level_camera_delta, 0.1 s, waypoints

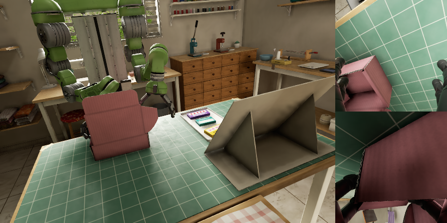R -337 408 666, -19 71 -68, 96 0 -26, 54, tips 18 -34 131, 18 36 133, -18 33 132, -18 -33 132. L -90 359 786, -17 98 -11, 98 15 -12, 126, tips 19 82 142, 18 -82 142, -18 -82 142, -18 82 142. Base. Camera 453, -4 41 91, 100 9 0

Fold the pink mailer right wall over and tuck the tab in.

R501500499500499500481t500500501i500494499m500500500r500500500 L478497486509472493499t500500500i500500500m500500500r500500500 B500500500
